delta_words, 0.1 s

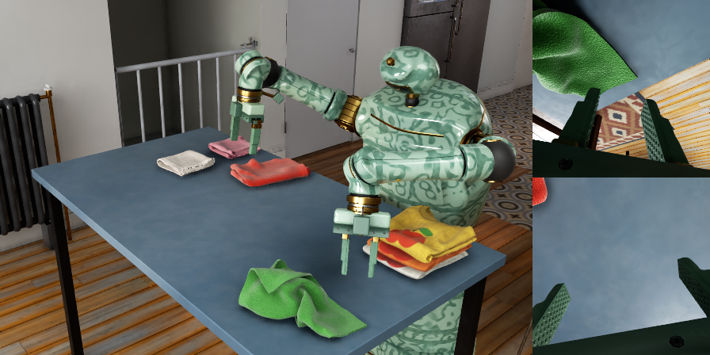R -60 554 1519, -12 99 -6, 47 1 -88, 108. L 190 647 1023, -7 93 -36, 98 0 -19, 42. Base. Camera 1553, 0 40 92, 100 0 0

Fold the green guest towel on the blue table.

R right 0 L left 2 down 7 near 8 tipnear 1 ccw 1
